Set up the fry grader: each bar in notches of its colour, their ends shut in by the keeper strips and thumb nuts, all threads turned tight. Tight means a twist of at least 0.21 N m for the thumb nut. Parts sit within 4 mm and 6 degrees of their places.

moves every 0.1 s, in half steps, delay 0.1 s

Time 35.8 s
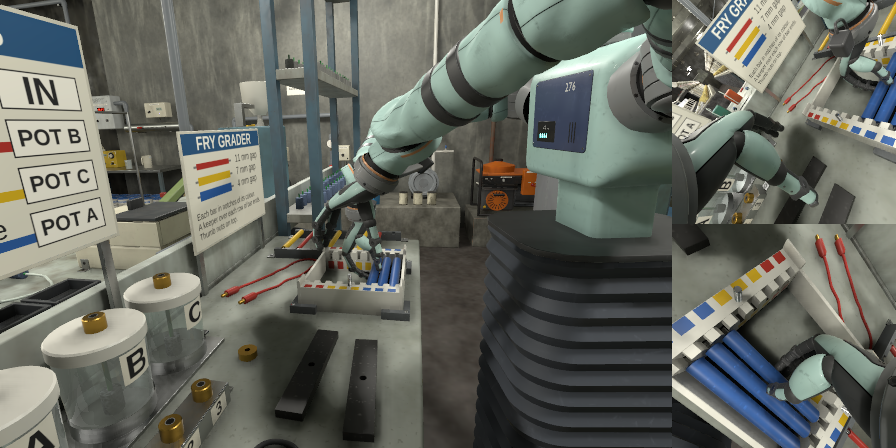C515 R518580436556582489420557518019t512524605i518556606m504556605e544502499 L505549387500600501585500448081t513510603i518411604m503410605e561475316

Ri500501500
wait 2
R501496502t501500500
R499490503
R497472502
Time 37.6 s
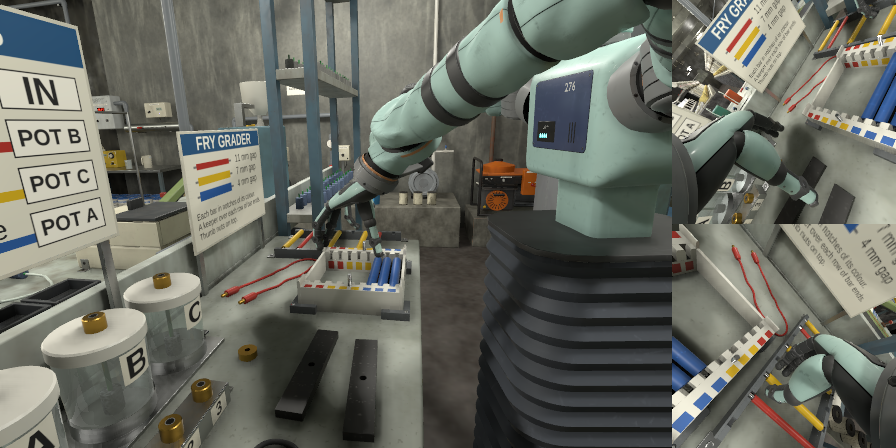C515 R516565479521598495404521520023t513521605i518557606m504557605e560487536 L505549387500600501585500448081t513510603i518411604m503410605e561475316

R506502594505500523500
R505522582506500520500
R503538564504500517500
R503546534502500511500
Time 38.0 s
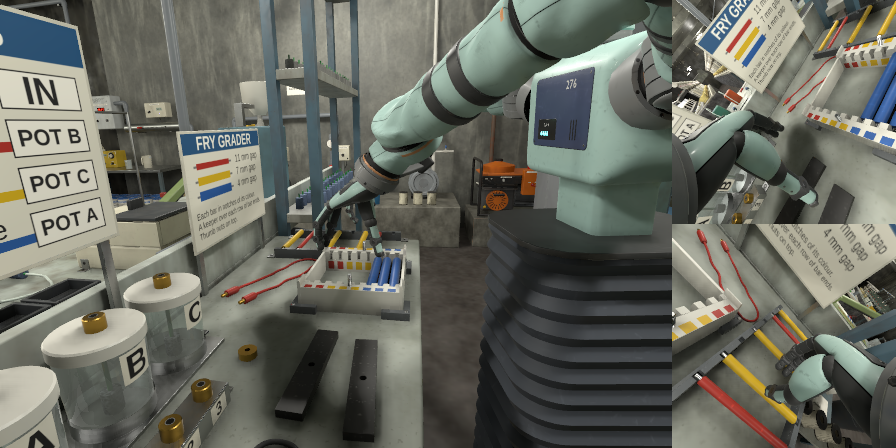C515 R517568499505600499402505520023t513521605i518557606m504557605e574487549 L505549387500600500585500448081t513510603i518411604m503410605e561474317

R502542511502500506500
R502524499
R502506499501500502500
hold
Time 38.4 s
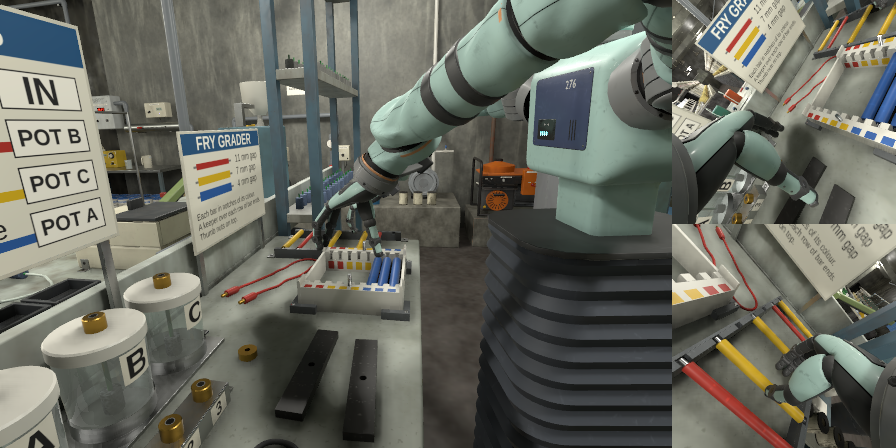C515 R517576502501600500402501520023t513521605i518557606m504557605e576493550 L505549387500600500585500448081t513510603i518411604m503410605e560474317

hold
hold
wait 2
R501496497
hold
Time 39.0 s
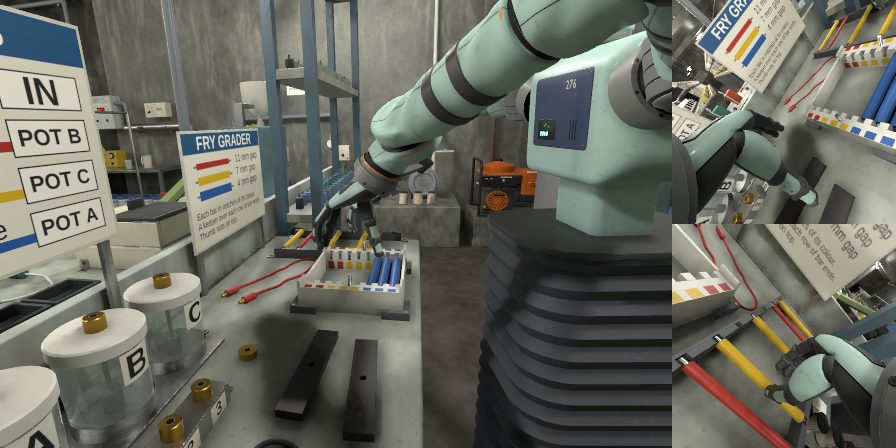C515 R517576502500600500402500520023t513521605i518557606m504557605e576493550 L505549387500600500585500448081t513510603i518411604m503410605e560474317

hold
hold
R503514501
R502530499
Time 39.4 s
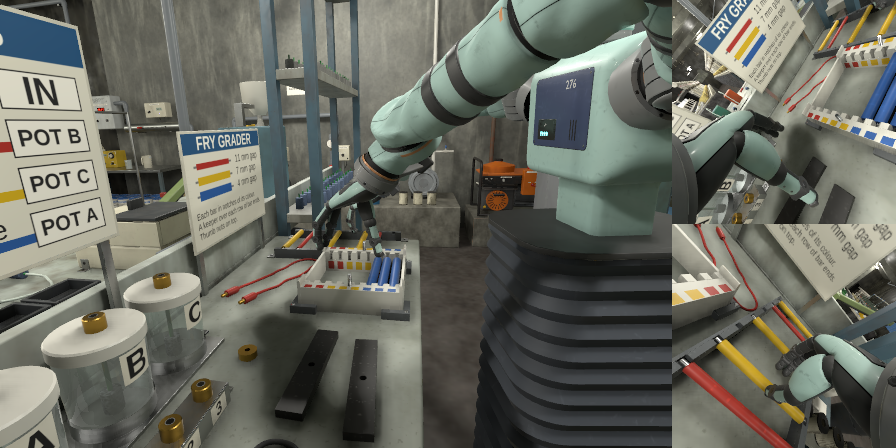C515 R517576502500600500402500520023t513521605i518557606m504557605e576493550 L505549387500600500585500448081t513510603i518411604m503410605e561474317

R502532499
R503528501e491516494
R502514499
R502502499
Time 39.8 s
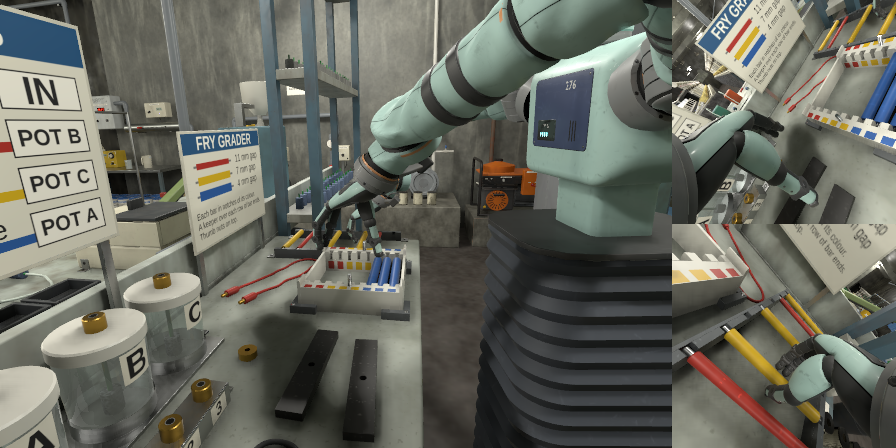C515 R517584501501600500402501520023t513521605i518557606m504557605e574497549 L505549387500600500585500448081t513510603i518411604m503410605e561475317

hold
hold
Rt500504500i500496500m500497500
Rt500506500i500494500m500495500
Rt500506500i500494500m500495500
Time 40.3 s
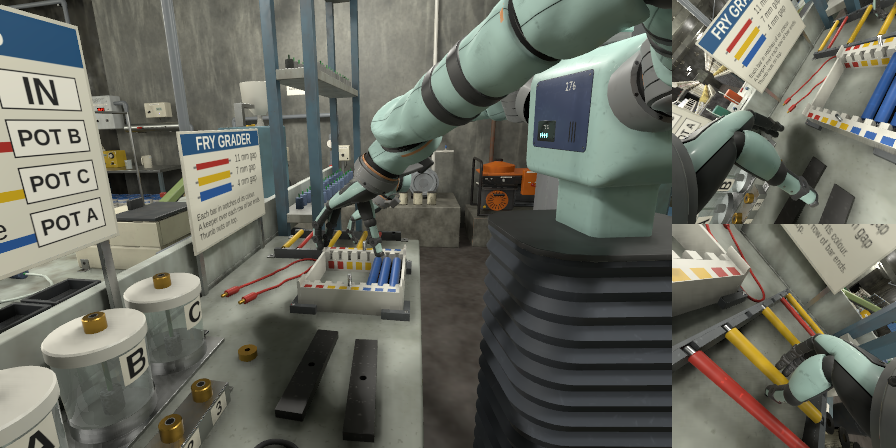C515 R517584501500600500402500520022t513522605i518557606m504557605e574498549 L505549387500600500585500448081t513510603i518411604m503410605e561475316

Rt500506500i500494500m500495500
Rt500506500i500493500m500495500
Rt500501500i500499500m500497500
Rt500506498i499496498m500499499
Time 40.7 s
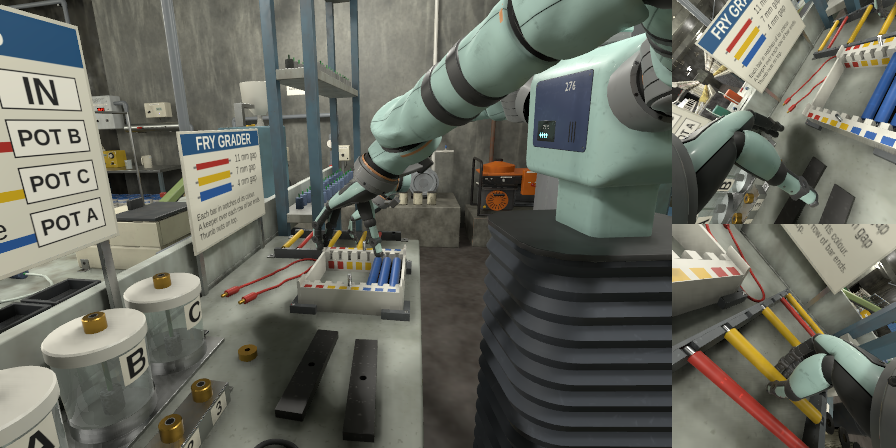C515 R517584501500600500402500520012t513526606i518551606m504552606e574498549 L505549387500600500585500448081t513510603i518411604m503410605e561475317

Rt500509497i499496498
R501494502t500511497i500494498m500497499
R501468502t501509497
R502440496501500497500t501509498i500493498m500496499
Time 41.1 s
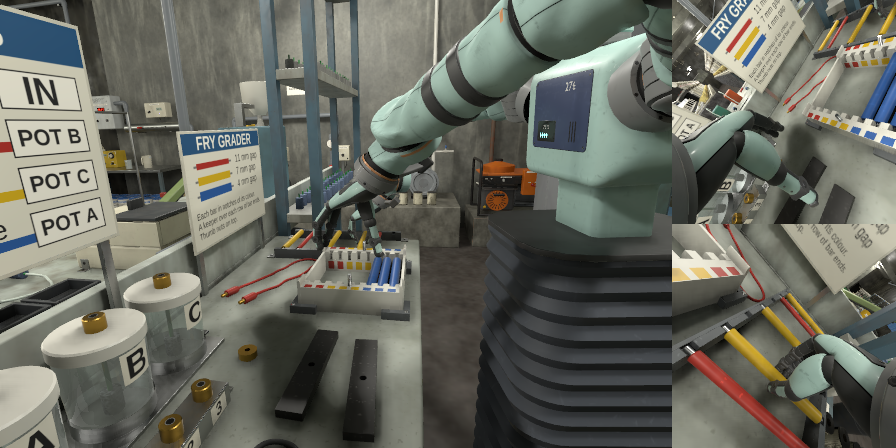C515 R517583502500600500402500520012t513527605i518551606m504552606e574497549 L505549387500600500585500448081t513510603i518411604m503410605e561475317

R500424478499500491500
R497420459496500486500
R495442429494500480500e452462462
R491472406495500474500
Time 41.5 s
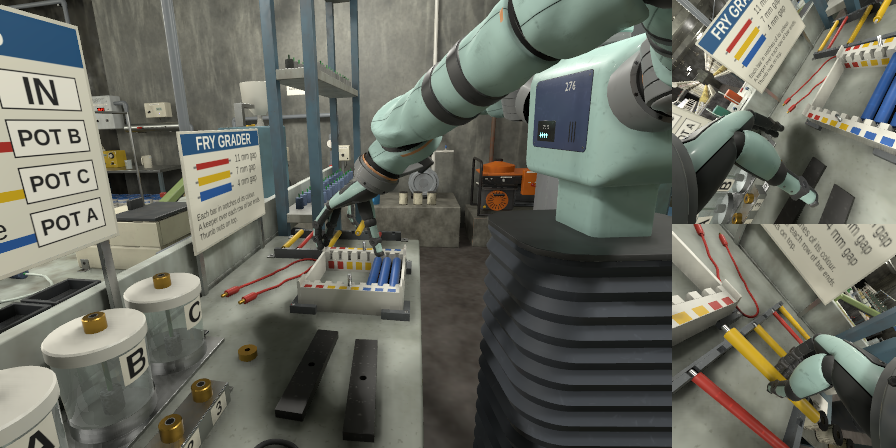C515 R516569497506600499402506520011t513527605i518550606m503551606e573488549 L505549387500600500585500448081t513510603i518411604m503410605e561475317

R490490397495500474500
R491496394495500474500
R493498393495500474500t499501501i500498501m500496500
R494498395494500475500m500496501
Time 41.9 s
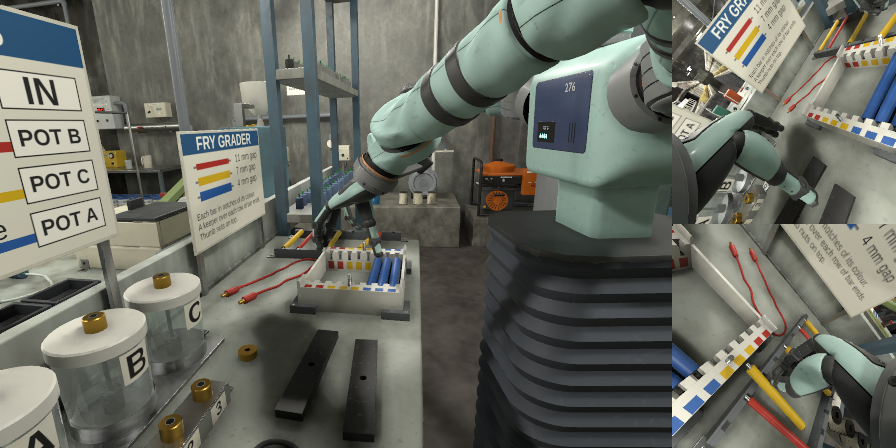C515 R515566475525597495405526520000t513535603i518545604m504548605e558486534 L505549387500600500585500448081t513510603i518411604m503410605e561475317

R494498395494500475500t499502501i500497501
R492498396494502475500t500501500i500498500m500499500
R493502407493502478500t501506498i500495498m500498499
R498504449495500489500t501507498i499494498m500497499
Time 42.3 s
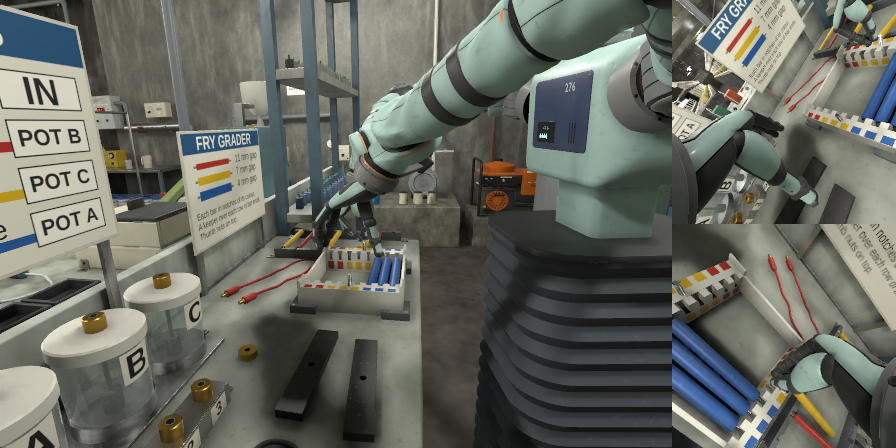C515 R514565451544589492413545519000t512535605i518544606m504544606e547489513 L505549387500600500585500448081t513510603i518411604m503410605e561475316

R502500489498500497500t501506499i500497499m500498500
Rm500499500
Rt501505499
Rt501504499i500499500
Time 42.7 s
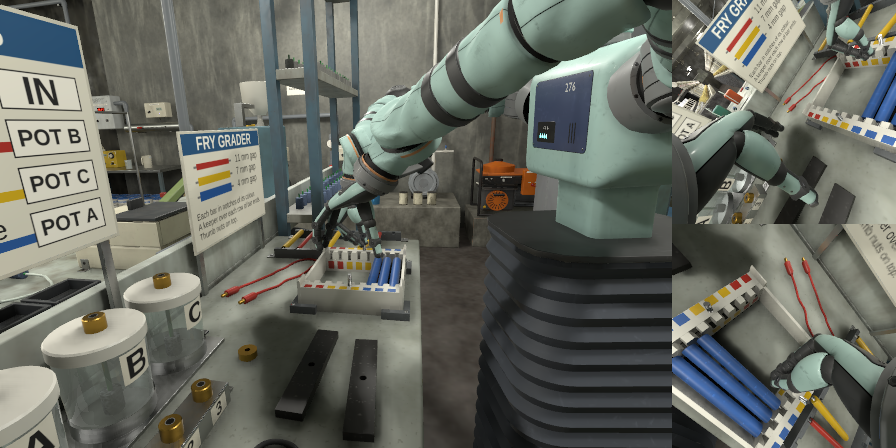C515 R513566444549586490416550518000t512535605i518541605m503543605e545490508 L505549386500600501585500448081t513510603i518411604m503410605e561475316

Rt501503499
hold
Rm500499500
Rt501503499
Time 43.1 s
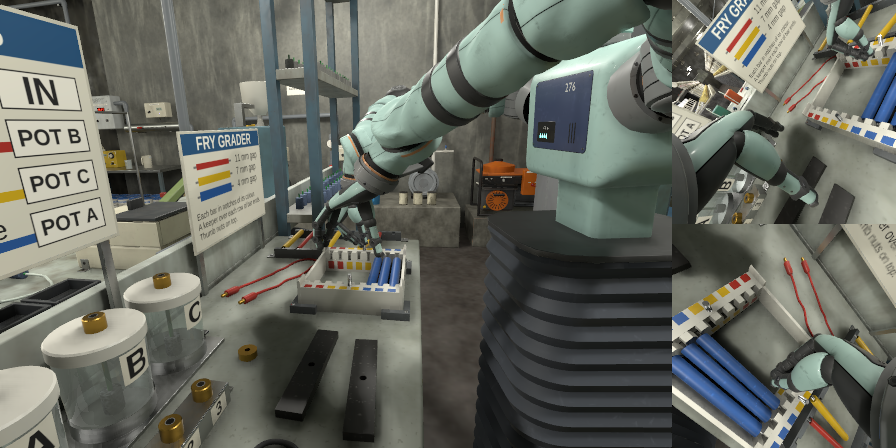C515 R513566445549586490415550518000t512535605i518543606m503543605e545490508 L505549387500600501585500448081t513510603i518411604m503410605e561475316

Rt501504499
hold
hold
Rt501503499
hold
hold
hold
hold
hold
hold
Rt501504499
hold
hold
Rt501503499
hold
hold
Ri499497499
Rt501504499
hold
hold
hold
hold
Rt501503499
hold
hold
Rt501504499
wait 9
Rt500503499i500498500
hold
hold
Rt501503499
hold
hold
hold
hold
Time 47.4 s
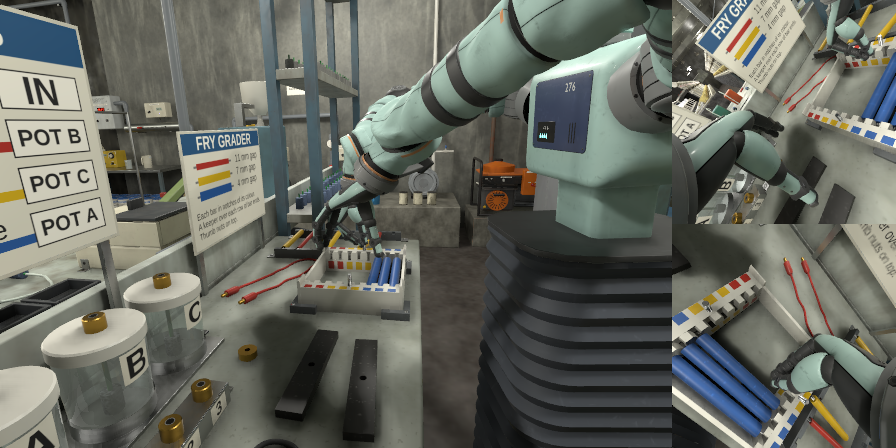C515 R513566445549586490415550518000t512535605i518542605m503542605e545490508 L505549387500600501585500448081t513510603i518411604m503410605e561475316

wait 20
R502496503
R505490516498500508500t501501499i500501500m500501500
R507486533496502517500t500494500i501508501m500507500
R511488565495504522500t500488499i501514501m500511500
R515494590494502528500t500487500i501515501m500513500
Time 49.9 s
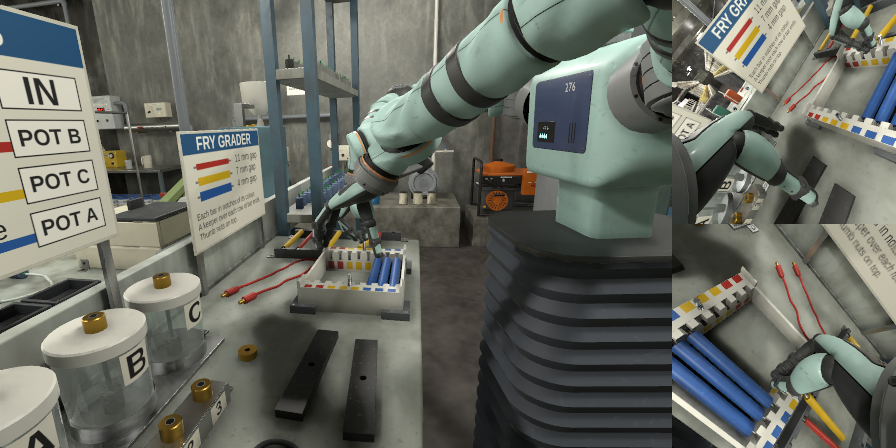C515 R514565450542590488412543518000t512532605i518544606m503546605e546489513 L505549386500600501585500448081t513510603i518411604m503410605e561475316

R517496601495502529500i500513500
R516496602494504528500t501495500i499506499
R516498599494504528500t501499500
R515498597495502529500i499499499
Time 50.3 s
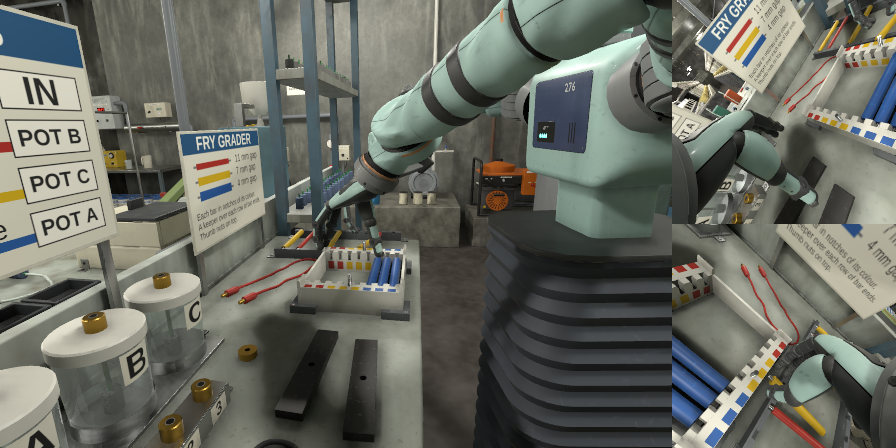C515 R516565472520596482405524519023t512521605i518558606m503557605e558488534 L505549387500600500585500448081t513510603i518411604m503410605e561475316

R514498596497502528500
R514502588496502527500
R511516562496502519500
R506528532499502513500
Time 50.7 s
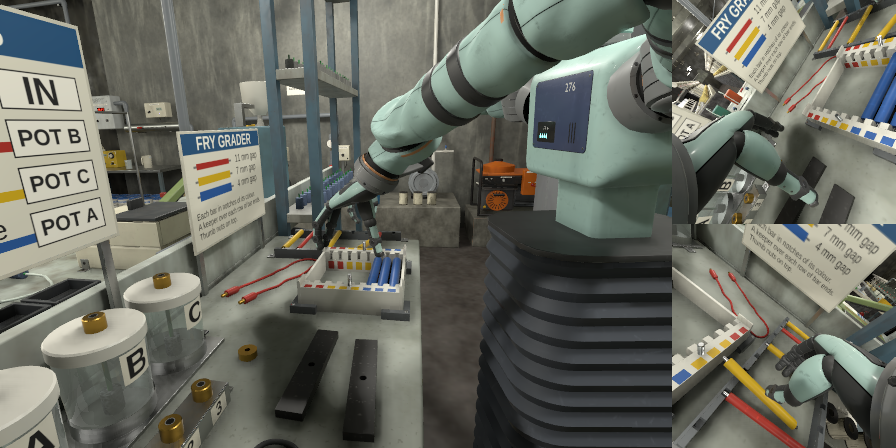C515 R518565490502598479402506519023t513522605i517557606m503557605e577489551 L505549387500600501585500448081t513510603i518411604m503410605e561475316

R502520511
R500504500499500503500
hold
hold
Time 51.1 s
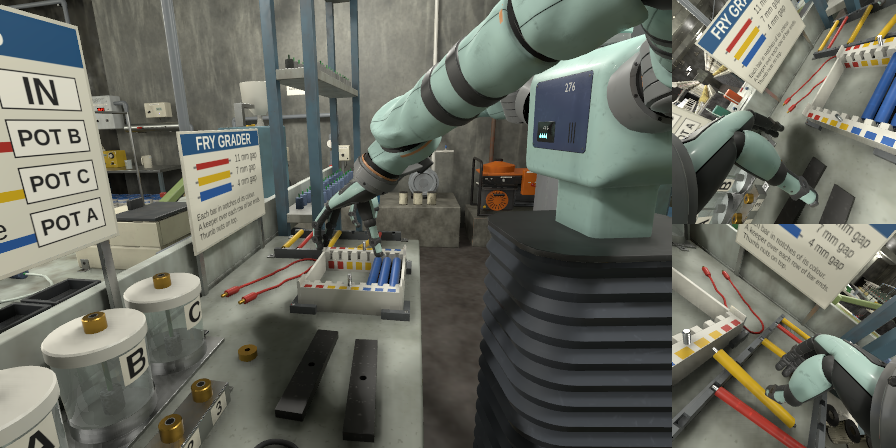C515 R518569494496597478402500520022t513522605i517557606m503557605e581492553 L505549387500600500585500448081t513510603i518411604m503410605e561475317

hold
hold
R502516496
R502536492500502500500
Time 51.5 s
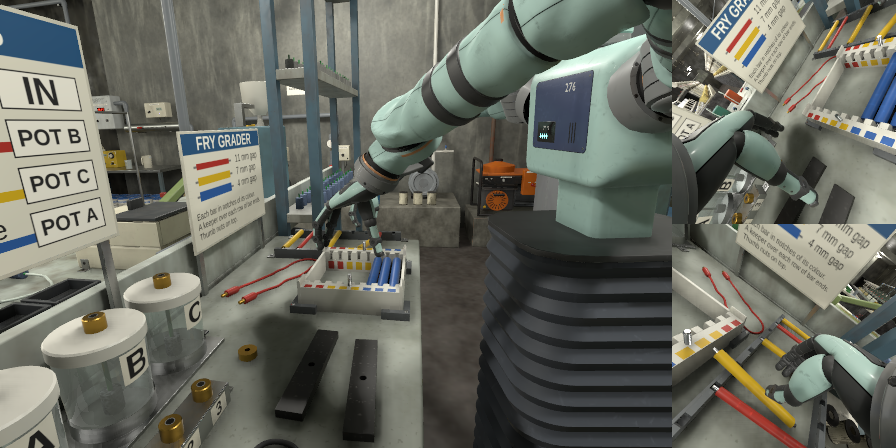C515 R518570494495597478402500520022t513522605i517557606m503557605e581492554 L505549387500600500585500448081t513510603i518411604m503410605e561475316

R503542491
R503542491497502499500e486528490
R504536495
R502528499
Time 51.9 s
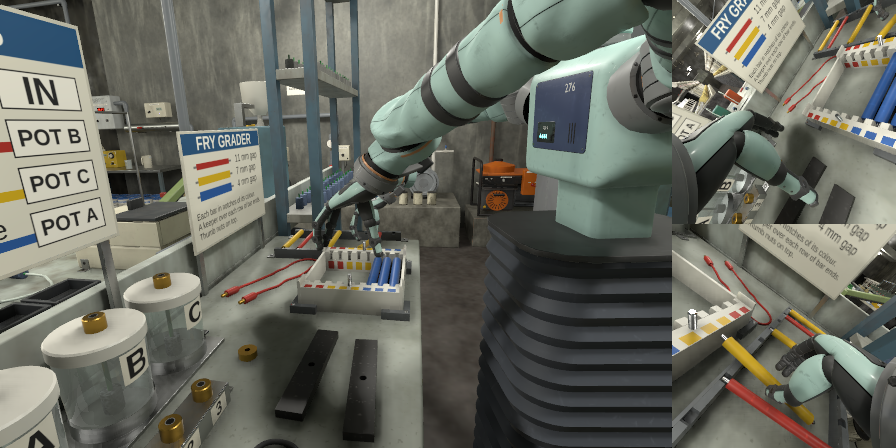C515 R518580492496597477402501521022t513522605i517557606m503557605e579499552 L505549387500600500585500448081t513510603i518411604m503410605e561475316

R502516499
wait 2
Rt500499500
Rt500503500i500496500m500497500
Rt500505500i500494500m500495500
